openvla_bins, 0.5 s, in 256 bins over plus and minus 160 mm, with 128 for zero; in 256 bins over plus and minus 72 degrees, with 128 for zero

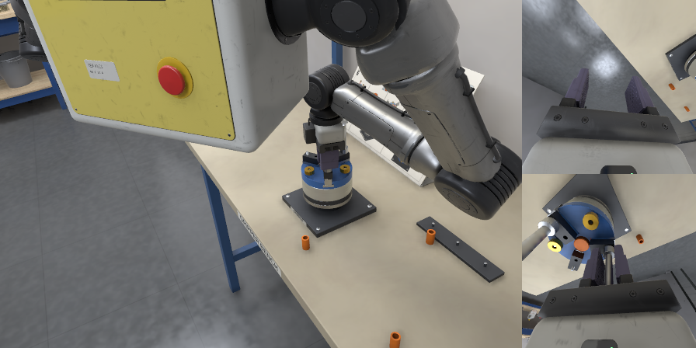R 147 -31 930, 12 81 57, 10 56 -82, 19. L -150 -166 1078, 11 81 58, 88 19 -44, 60. Base. Camera 698, -11 -81 -58

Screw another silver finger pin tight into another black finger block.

128 128 128 117 44 68 52 128 128 128 128 128 128 162 128 128 128
